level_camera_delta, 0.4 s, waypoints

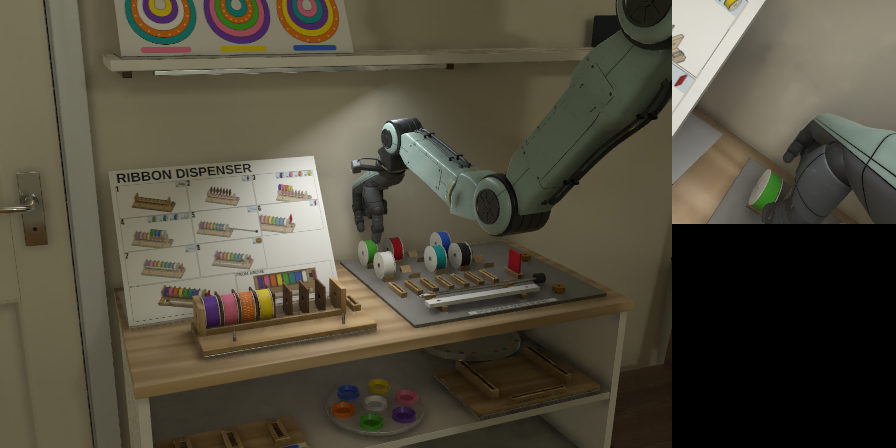R 72 451 1500, 0 100 0, -35 0 93, 42, tips 19 14 149, 19 98 150, 8 52 89, -13 48 80. Base. Camera 542, 0 28 96, 100 0 0

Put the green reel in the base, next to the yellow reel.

R500538499499500500491t501506500i501494500m500500500r500500500 B500500500
